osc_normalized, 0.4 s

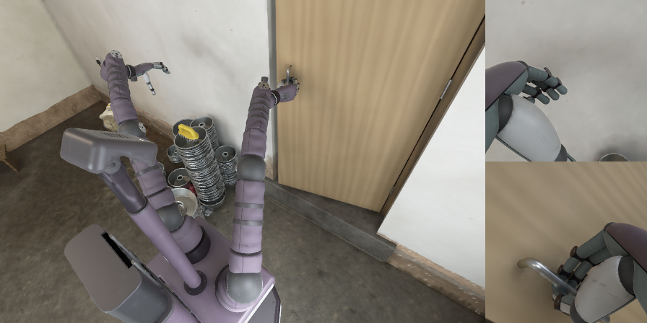R 841 182 1064, 84 52 -13, 53 -85 1, 0, tips 15 36 137, 21 46 139, 4 45 138, -12 51 135, -28 50 122. L 495 732 1063, 44 -6 -90, -90 -8 -44, 114, tips 15 24 137, 21 -109 141, 4 -109 140, -13 -110 136, -28 -111 118. Camera -75 -432 1710, 45 51 -73, 65 -75 -11

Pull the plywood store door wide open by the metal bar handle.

[-0.136, -0.044, 0.000, 0.009, -0.005, 0.056, 1.00, 0.015, 0.124, -0.056, -0.012, -0.070, -0.035, 0.000, -0.037, -0.017, -0.001, -0.020, -0.007, 0.002, -0.010, -0.005, 0.000, 0.000, 0.000, 0.000, 0.000, 0.000, -1.00, 0.000, 0.000, 0.000, 0.000, 0.000, 0.000, 0.000, 0.000, 0.000, 0.000, 0.000, 0.000, 0.000, 0.000, 0.000]
